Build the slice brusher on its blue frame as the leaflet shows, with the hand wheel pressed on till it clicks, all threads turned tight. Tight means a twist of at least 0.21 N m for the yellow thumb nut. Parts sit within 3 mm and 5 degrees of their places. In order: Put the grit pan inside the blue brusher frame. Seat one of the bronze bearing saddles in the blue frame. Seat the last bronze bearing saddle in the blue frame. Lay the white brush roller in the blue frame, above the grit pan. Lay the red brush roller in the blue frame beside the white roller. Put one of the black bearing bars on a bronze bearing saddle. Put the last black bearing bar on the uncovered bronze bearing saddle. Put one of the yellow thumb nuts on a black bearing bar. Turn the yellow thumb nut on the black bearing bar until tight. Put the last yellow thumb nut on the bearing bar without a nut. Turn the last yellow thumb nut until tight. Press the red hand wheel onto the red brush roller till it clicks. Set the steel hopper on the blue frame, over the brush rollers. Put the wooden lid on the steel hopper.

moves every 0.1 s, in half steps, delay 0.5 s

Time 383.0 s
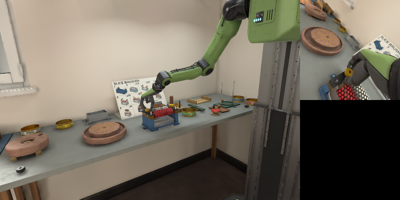C514 R494575503495600507409492541028t514525624i523569625m506569625r490543555e587516519

hold
R502498499
R502498501m500499500
hold
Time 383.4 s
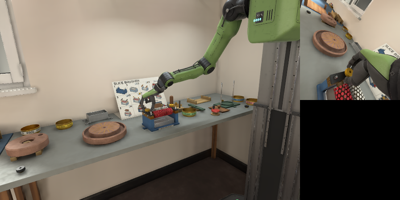C514 R494576503491599509405489530028t514525624i523569625m505569625r490543555e589515522

Rm500498500
hold
hold
Rt501505500m501502501r500497511
hold
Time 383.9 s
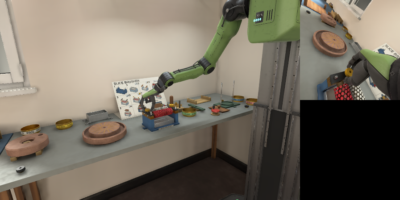C514 R495575503491599509405489530029t514525624i523569625m505570624r490543555e589515522

Rt501505500
Rt501500500i500499500m500499500
Rt501504498i500496499m500497499r500501499
Rt501507498i500495499m500496499r500500497
R498500501493524496500t500507498
R495498504482570488500t500508498i499495499m500496499r500500497
